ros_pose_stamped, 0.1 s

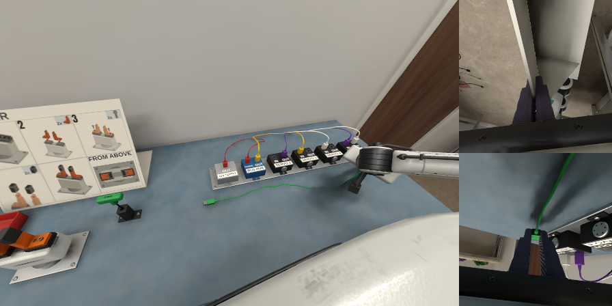R 312 -630 889, 22 -73 -65, 96 29 1, 15. L 18 616 809, -21 -49 -85, 96 5 -27, 3. Base. Head -20 46. Camera 146 -27 1333, 65 -24 -72, -34 -94 0
right_pose: {position: {x: 0.3118, y: -0.6301, z: 0.8890}, orientation: {x: 0.542, y: 0.728, z: -0.249, w: 0.339}}
right_gripper: {position: 0.0149}
left_pose: {position: {x: 0.0181, y: 0.6162, z: 0.8088}, orientation: {x: 0.638, y: 0.718, z: -0.264, w: 0.085}}
left_gripper: {position: 0.0028}
base: {forward: 0.0000, left: 0.0000, turn_left: 0.000}
head: {pan: -0.351, tilt: 0.800}

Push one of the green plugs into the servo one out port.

right_pose: {position: {x: 0.3074, y: -0.6137, z: 0.9232}, orientation: {x: 0.572, y: 0.713, z: -0.232, w: 0.333}}
right_gripper: {position: 0.0000}
left_pose: {position: {x: 0.0180, y: 0.6162, z: 0.8096}, orientation: {x: 0.638, y: 0.718, z: -0.264, w: 0.085}}
left_gripper: {position: 0.0004}
head: {pan: -0.349, tilt: 0.799}
